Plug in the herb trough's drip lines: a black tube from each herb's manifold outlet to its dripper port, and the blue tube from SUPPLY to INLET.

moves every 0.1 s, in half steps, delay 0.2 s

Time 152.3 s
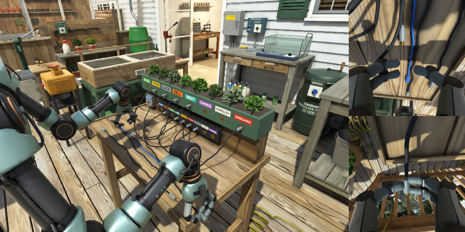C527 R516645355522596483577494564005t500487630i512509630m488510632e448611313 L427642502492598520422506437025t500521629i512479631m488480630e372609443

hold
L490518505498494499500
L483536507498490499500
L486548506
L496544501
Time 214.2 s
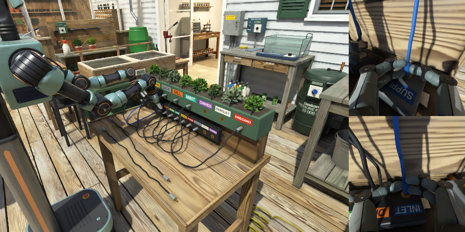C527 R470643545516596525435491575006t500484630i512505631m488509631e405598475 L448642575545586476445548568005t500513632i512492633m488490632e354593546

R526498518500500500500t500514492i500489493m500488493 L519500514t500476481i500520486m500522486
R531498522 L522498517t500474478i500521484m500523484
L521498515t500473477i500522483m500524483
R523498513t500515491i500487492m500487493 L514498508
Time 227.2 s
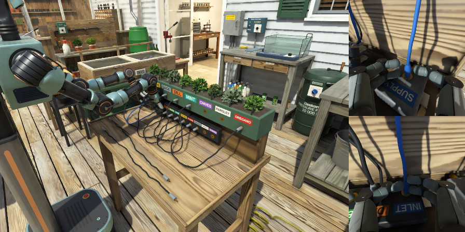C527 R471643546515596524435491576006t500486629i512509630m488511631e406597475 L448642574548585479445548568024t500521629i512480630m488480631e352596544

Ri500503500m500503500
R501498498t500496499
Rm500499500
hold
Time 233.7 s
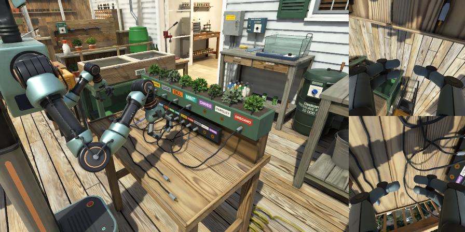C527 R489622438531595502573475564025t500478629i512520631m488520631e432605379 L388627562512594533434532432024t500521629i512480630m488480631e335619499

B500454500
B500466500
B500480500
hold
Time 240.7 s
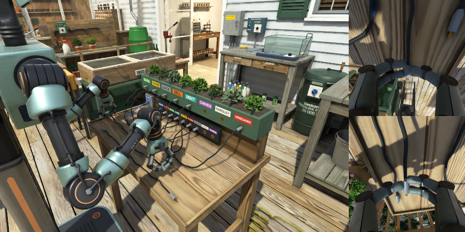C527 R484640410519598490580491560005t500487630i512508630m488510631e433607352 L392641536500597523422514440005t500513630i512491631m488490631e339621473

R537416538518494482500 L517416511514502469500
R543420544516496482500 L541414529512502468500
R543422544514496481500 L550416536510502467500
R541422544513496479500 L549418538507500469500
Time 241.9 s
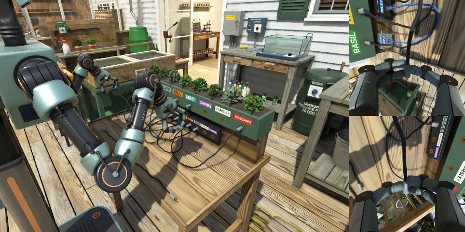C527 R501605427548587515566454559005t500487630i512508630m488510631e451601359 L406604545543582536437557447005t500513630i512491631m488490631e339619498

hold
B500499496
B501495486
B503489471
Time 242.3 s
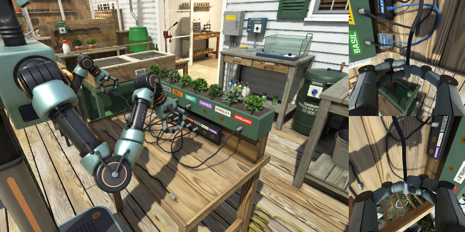C527 R501605427548587515566454559005t500487630i512508630m488510631e451601359 L406605545544582537437557447005t500513630i512491631m488490631e339619498

B504482457
B505477443
B506473433
B506471425
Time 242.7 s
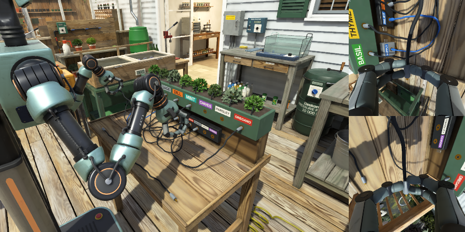C527 R505604411549587510571454553005t500487630i512508630m488510631e448601345 L420605537547582532433557453005t500513630i512491631m488490631e352619495

B506470423
B505470425
B505472429
L496498499 B505475438
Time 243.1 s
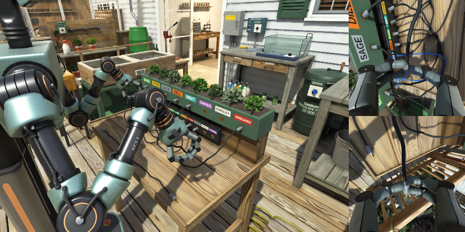C527 R509605377550587501580454539005t500487630i512508630m488510631e441601324 L448605516552582523425557466005t500513630i512491631m488490631e371619488

B505480447
B504485460
B502491475
hold
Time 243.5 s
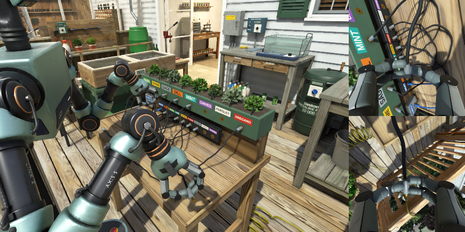C527 R505605339549587492586454523005t500487630i512508630m488510631e427601300 L473604487556582513420557482005t500513630i512491631m488490631e393619475

hold
hold
hold
hold
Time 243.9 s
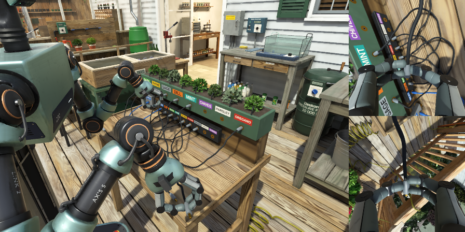C527 R503605334549587490586454520005t500487630i512508630m488510631e426601299 L476605483556582511420557484005t500513630i512491631m488490631e395619474

hold
hold
hold
R496498505498496501500 L505498497502506501500
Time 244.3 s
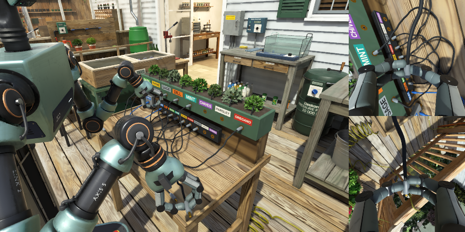C527 R504605334549587490586454520005t500487630i512508630m488510631e426601299 L476605483556582511420557484005t500513630i512491631m488490631e395619474

R498498508498490501500 L515498492506512502500
R498498514495482503500 L529500486510520503500
R497498516493474504500 L539500480513526504500
R496498520493470504500 L544500478515532507500
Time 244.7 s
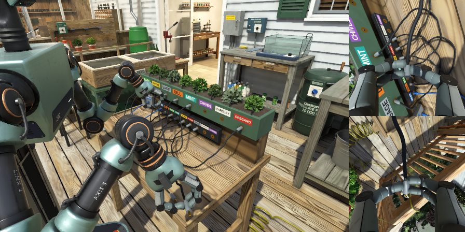C527 R503605335549587491586455524005t500487630i512508630m488510631e426602300 L478605482556582510419557488005t500513630i512491631m488490631e397619471

R496498522493470502500 L547498475517534507500
R497496524494470500500 L549498475514534508500
R497496524494468500500 L552498474512534508500
R495496524492468498500 L554500474510536507500
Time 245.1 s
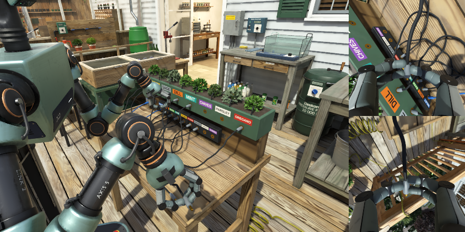C527 R503605339548588496581458542005t500487630i512508630m488510631e427603302 L487605478554584507416553511005t500513630i512491631m488490631e406617461

R496498522492468498500 L554500474508536507500
R496498522492470498500 L551498476508536507500
R495498524492470498500 L549498475510536509500
R497498524490470497500 L549498475510534509500
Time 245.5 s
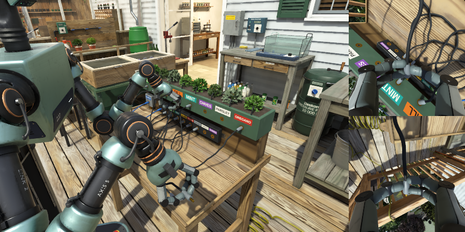C527 R503605343549587502569460561005t500487630i512508630m488510631e427605304 L498605472550587501419547536005t500513630i512491631m488490631e416612457

R497498524491470495500 L549498475512534510500
R497498524491470495500 L547498476512534510500
R496498522489470497500 L544500478511534512500
R495498524489470497500 L542504479512530514500
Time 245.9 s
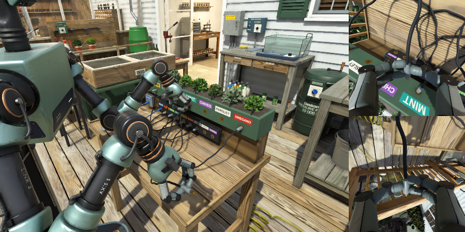C527 R503605348550587507553463577005t500487630i512508630m488510631e427608309 L509605467543590495428537558005t500513630i512491631m488490631e426606456

R495498524487470494500 L536514484514526517500
R495498524487472494500 L522532488514518523500
R495498524487472494500 L510550495513510527500
R495496524485472493500 L502562499510504524500
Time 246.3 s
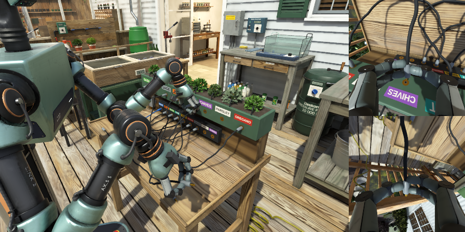C527 R502605353551586511534469589005t500487630i512508630m488510631e426611315 L518607463532595495439524576005t500513630i512491631m488490631e435598454

R495496524484474491500 L502568501506502516500
R494498525484474491500 L499572502503500509500
R494498525484474491500 L501574504
R495498524481474492500 L507572511506500502500
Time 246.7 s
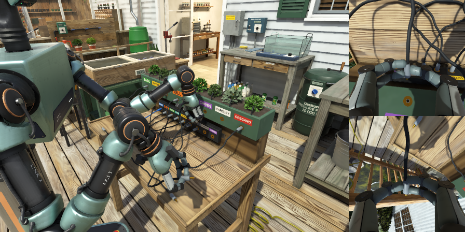C527 R502605358553584512512478597005t500487630i512508630m488510631e424616329 L520621462515599501441508580005t500513630i512491631m488490631e438596454

R496498522481476492500 L518566516512500502500
R498498522481476494500 L527558523512500502500t500481486i500516490m500518489
R498498522480478496500 L529550523510500501500t500479484i500517489m500520487
R497498518482484497500 L521536519t500477481i500519487m500522485
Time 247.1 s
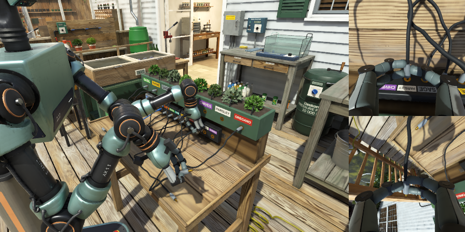C527 R501604362555583512496488599005t500487630i512508630m488510631e422618341 L521634464513599505440503580005t500513630i512491631m488490631e437597454

R497498511488490498500 L513520512t500476481
R496498505494494500500 L505508506t500477482m500522486
Lt500480485i500516490m500519488
Lt500482487i500514491m500518490
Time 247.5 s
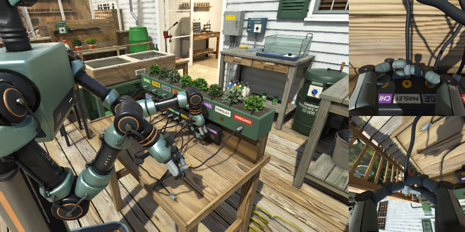C527 R501605366556583509484500599005t500487630i512508630m488510631e420619356 L526643468512599510440499580005t500513630i512492630m488490631e440594457

hold
hold
L505496506
L511494512499498502500
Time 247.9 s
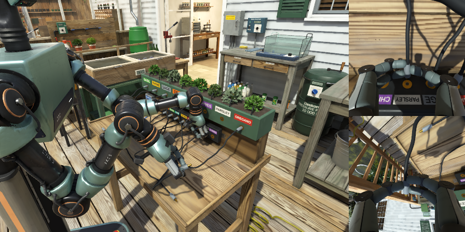C527 R501605366555583509483501598005t500487630i512508630m488510631e420618357 L527643468513599510440500580005t500513630i512491631m488490632e440594457

L514492515
L513496512
L512498510
L509498511
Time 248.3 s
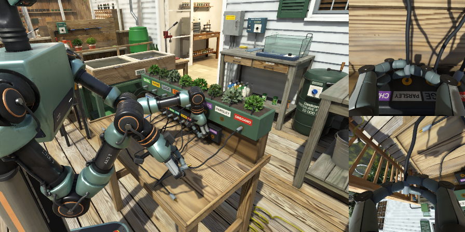C527 R501605366555583509483501598005t500487630i512508630m488510631e420618357 L529643470512599510440499580005t500513630i512492631m488490632e442591459

L508498509t500479484i500517489m500519487
Lt500477483i500518488m500521486
L506496508t500475480i500520486m500523484
hold
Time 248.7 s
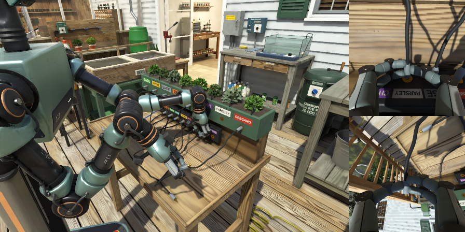C527 R501604366555583509483501598005t500487630i512508631m488510631e420618357 L530643470511599510440499580005t500513630i512491631m488490632e444588461

L504496507
L509496511
L516496515501500496500
L521496521
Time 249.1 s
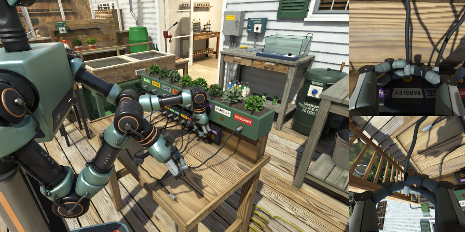C527 R501605366555583509483501598005t500487630i512508631m488510631e420618357 L531643471511599510440499580005t500513630i512492631m488490632e445588461

L524496524
hold
L514496515
L504496507
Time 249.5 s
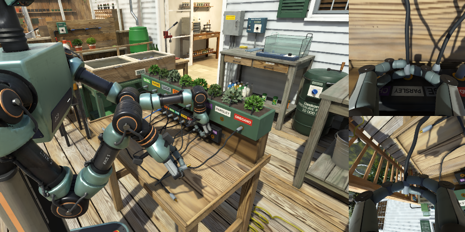C527 R501604365555583509483501598005t500487630i512508631m488510631e420618357 L532643472512599510440499580005t500513630i512492631m488490631e446586462

L496496499
L494496498
hold
hold
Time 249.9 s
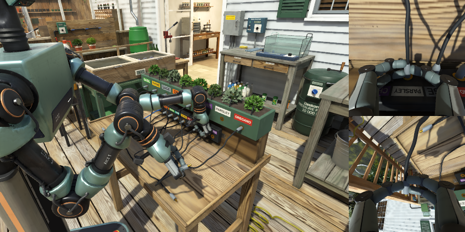C527 R501605366555583509483501598005t500487630i512508630m488510631e420618357 L532643472513599510439500580005t500513630i512492631m488490632e445588461

Lt500476480
Lt500482487i500513491m500515489
Lt500496496i500499497m500501496
Lt500508501i500490500m500491499
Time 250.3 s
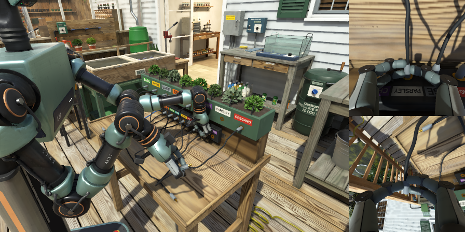C527 R501605366555583509483501598005t500487630i512508630m488510631e420618357 L532643472513599510440500580005t500513630i512492631m488490632e444588461

Lt500510501i500488500m500490499
Lt500510501i500489500m500490500
Lt500505499i500495500m500495500
Lt500500499i500499500
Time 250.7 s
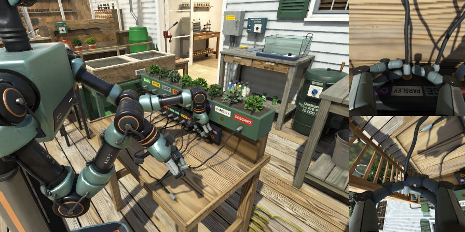C527 R501605366555583509483501598005t500487630i512508630m488510631e420618357 L531643472513599510440500580020t500520630i512483630m488483630e444588461

hold
Lm500501500
L496496499
L496488499
L493478496
L484462489
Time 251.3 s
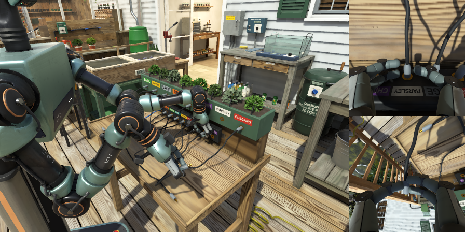C527 R501605366555583509483501598005t500487630i512508630m488510631e420618357 L531643471513599510440500580024t500521629i512480630m488480630e444588461

L474448482
L471434479
L473424479
L483416487
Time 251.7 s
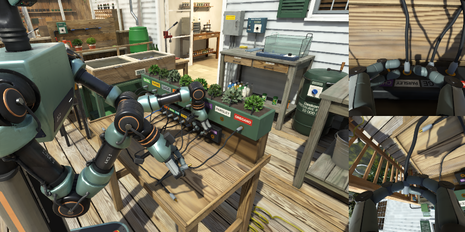C527 R501605366555583509483501598005t500487630i512508630m488510631e420618357 L529636470513599510440500580024t500521629i512480630m488480630e442591459

L493410494
L498408501501500498500
L496412501502502494500
L489422501501504484500
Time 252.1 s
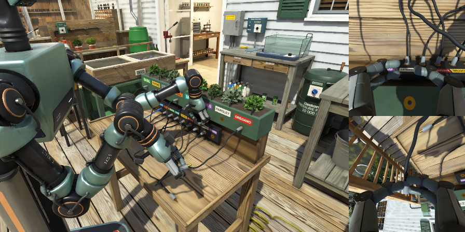C527 R501605366555583509483501598005t500487630i512508630m488510631e420618357 L526620467513599510440500580024t500521629i512480630m488480630e443589455

L480432502498506472500
L458464508495510469500
L439488517492514470500
L417504527496520472500
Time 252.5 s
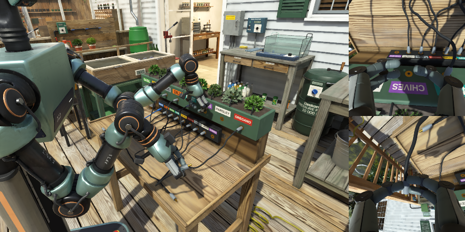C527 R501605366555583509483501598005t500487630i512508630m488510631e420618357 L524604467524597510442507581024t500521629i512480630m488480630e443590454

L403506531502524473500
L394508533511526476500
L395504531520526483500
L400506528526524489500
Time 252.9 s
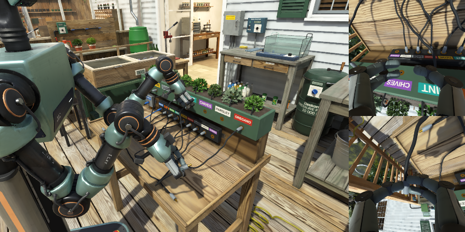C527 R501605366555583509483501598005t500487630i512508630m488510631e420618357 L509603471545589502456520588024t500521629i512480630m488480630e427605456

L407506526529524494500
L422504523526520497500
L440502518519516499500
L467502511511508499500
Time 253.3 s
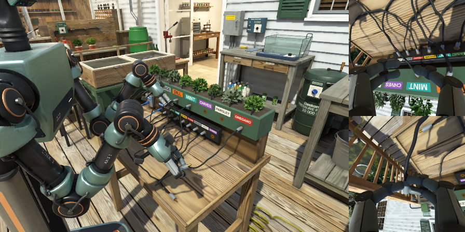C527 R501605366555583509483501598005t500487630i512508630m488510631e420618357 L489604477554584508474508596024t500521629i512480630m488480630e409616458

L486500504
hold
hold
B500500501
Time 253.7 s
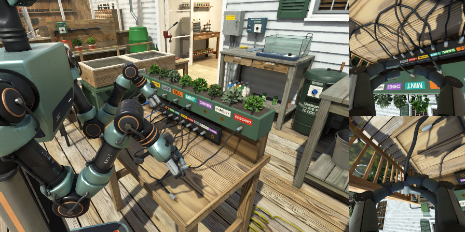C527 R501605366555583509483501598005t500487630i512508630m488510631e420618357 L481604480556582511481499598024t500521629i512480630m488480630e401618459

B501499510
B503498526
B505497545
B507496558
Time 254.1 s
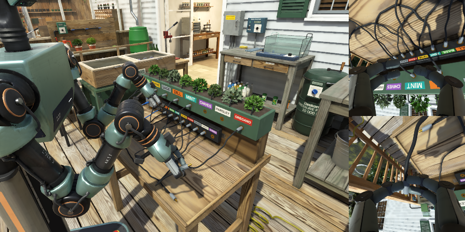C527 R502605367555583509482501598005t500487630i512508630m488510631e420618357 L481604480555582512480499598024t500521629i512480630m488480630e401618459

B508495565
B509495567
B507496559
B506496549
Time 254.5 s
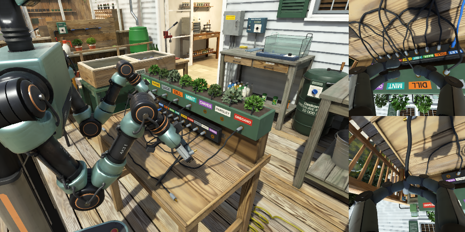C527 R508605386553583518467501594005t500487630i512508630m488510631e429618364 L470605495553582520466499594024t500521629i512480630m488480630e395618462

B503498530
hold
hold
hold
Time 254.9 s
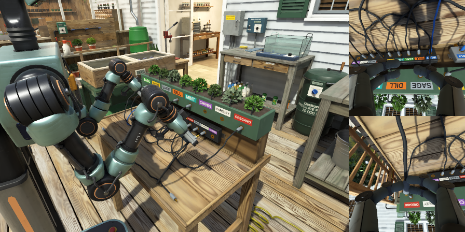C527 R512605405550583525454501589005t500487630i512508630m488510631e437618372 L459604507549582527453499588024t500521629i512480630m488480630e388618463

hold
hold
hold
hold
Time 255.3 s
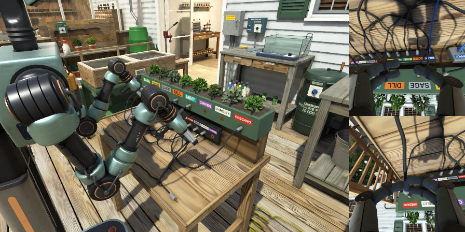C527 R511605404550583525454501589005t500487630i512508630m488510631e437618371 L459604507550582527453499588024t500521629i512480630m488480630e389618463

hold
R505500510499498502500
R515502525499496504500
R533504550500492508500
R548506571500490513500
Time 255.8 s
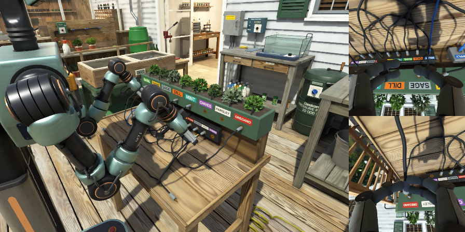C527 R512605405549583525454501589005t500487630i512508630m488510631e437618372 L459604507550582527453499588024t500521629i512480630m488480630e389618463

R555506581497488516500
R556508584493486517500
R556506586487484517500
R556506586480484519500
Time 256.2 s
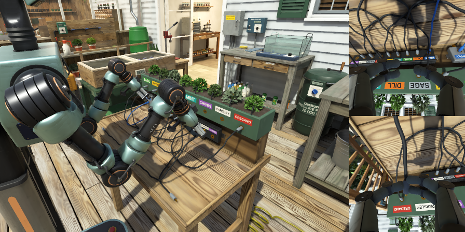C527 R522607420539588527447497585005t500487630i512508630m488510631e449610385 L459605507549582528453499588024t500521629i512480630m488480630e389618463

R553506581478486518500
R549506573480488519500
R545510566485490516500
R543514559489492516500
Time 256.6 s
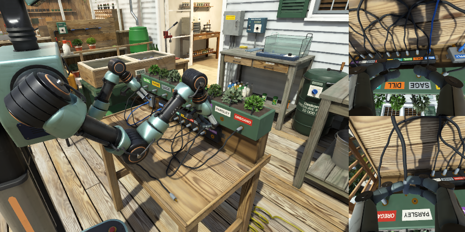C527 R532609435526595519439501580005t500487630i512508630m488510631e460600394 L459604507549582528453499588024t500521629i512480630m488480630e389618463

R532516541495494509500
R518512522499498504500
R507510506
hold
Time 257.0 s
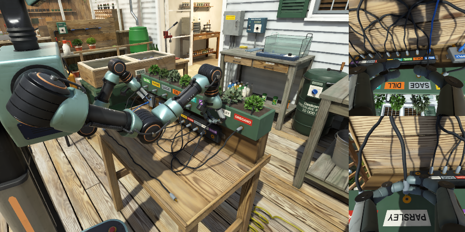C527 R541612448514598511434501575005t500487630i512508630m488510631e472584401 L459605507549582527453499588024t500521629i512480630m488480630e389618463

hold
hold
hold
R507496506499500502500
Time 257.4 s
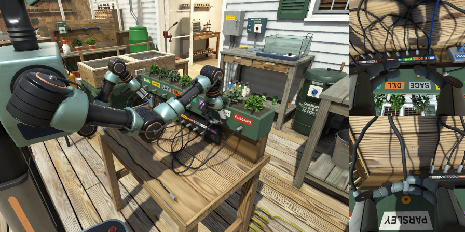C527 R542613449514598511435501576005t500487630i512508630m488510631e472584401 L459604507550582527453499588024t500521629i512480630m488480630e389618463

R514496510496500505500
R517494511
R514498510
R512498510
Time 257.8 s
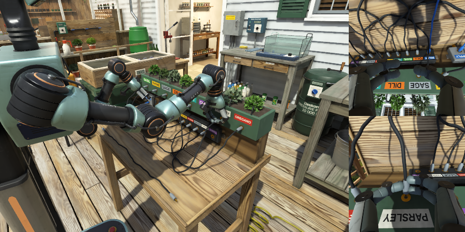C527 R544613451511599509435500576005t500487630i512508630m488510631e475579401 L459604507550582527453499588024t500521629i512480630m488480630e389618463

R510496509
R508496507
hold
hold
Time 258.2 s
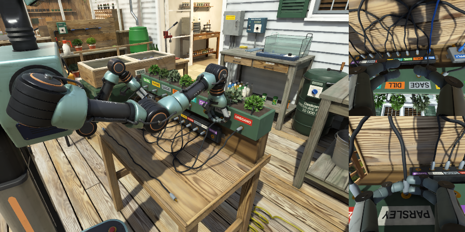C527 R545613451511599509435500576005t500487630i512508631m488510631e477576402 L458604506550582528453499588024t500521629i512480630m488480630e389618463

hold
hold
hold
hold
hold
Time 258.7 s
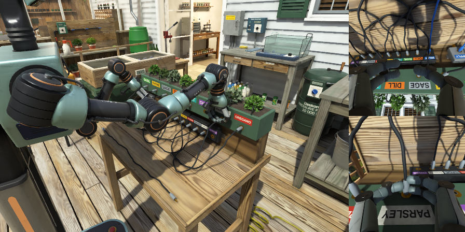C527 R546613452511599509435500576005t500487630i512508631m488510632e477576402 L459604507550582528453499588024t500521629i512480630m488480630e389618463

R510498509
R517498513503500497500
R524496518
R527496521
hold
R517496513
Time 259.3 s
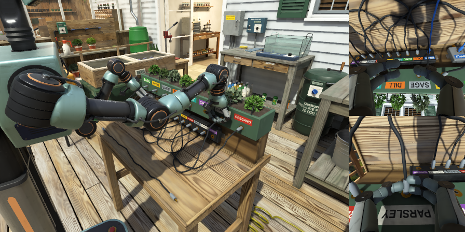C527 R547613452512599510435500576005t500487629i512508631m488510632e478574402 L458604506550582528453499588024t500521629i512480630m488480630e389618463

R507496504
R497496497
R495496496
hold
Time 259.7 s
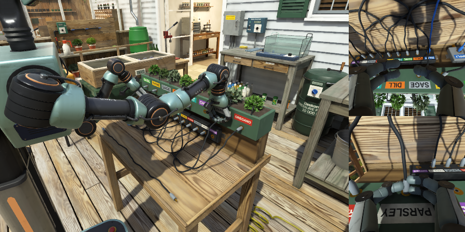C527 R547613453512599510435500576005t500487629i512508631m488510632e478574402 L458604506550582528453499588024t500521629i512480630m488480630e389618463

hold
hold
Rt500524481 L495500503498490499500
Rt500518487i500487491m500484489 L492502506496480501500
